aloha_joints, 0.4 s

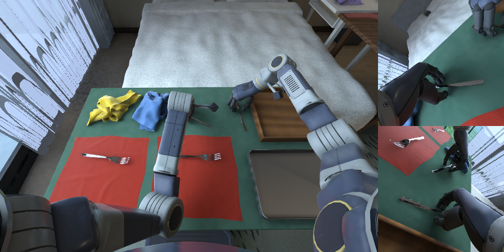R joints 32 62 -62 42 85 -85 -87, 559 -224 817, 0 -6 -100, 2 100 -6, 24, tips 15 28 124, 24 66 125, 6 66 125, -10 40 66, -21 39 60. L joints -59 34 46 83 -28 -70 6, 519 -2 817, 0 0 -100, -100 9 0, 24, tips 15 -27 124, 24 -66 125, 7 -67 126, -10 -41 66, -22 -39 59. Torso joints 550. Base. Head 0 57. Camera 73 -2 1402, 56 0 -83, 0 -100 0
[-1.032, 0.586, 0.805, 1.446, -0.489, -1.224, 0.101, 0.25, 0.015, -0.027, 0.124, 0.024, -0.066, 0.125, 0.007, -0.067, 0.126, -0.010, -0.041, 0.066, -0.022, -0.039, 0.059, 0.557, 1.090, -1.078, 0.736, 1.485, -1.481, -1.518, 0.25, 0.015, 0.028, 0.124, 0.024, 0.066, 0.125, 0.006, 0.066, 0.125, -0.010, 0.040, 0.066, -0.021, 0.039, 0.060, 0.550, 0.000, 0.000, 0.000, -0.001, 0.999]

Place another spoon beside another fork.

[-1.006, 0.585, 0.818, 1.458, -0.395, -1.223, -0.059, 0.25, 0.015, -0.028, 0.124, 0.024, -0.067, 0.126, 0.007, -0.067, 0.126, -0.010, -0.041, 0.066, -0.022, -0.039, 0.059, 0.530, 1.108, -1.071, 0.688, 1.501, -1.509, -1.582, 0.25, 0.015, 0.027, 0.124, 0.024, 0.066, 0.125, 0.006, 0.066, 0.125, -0.010, 0.041, 0.066, -0.021, 0.039, 0.060, 0.550, 0.000, 0.000, 0.000, -0.001, 0.998]
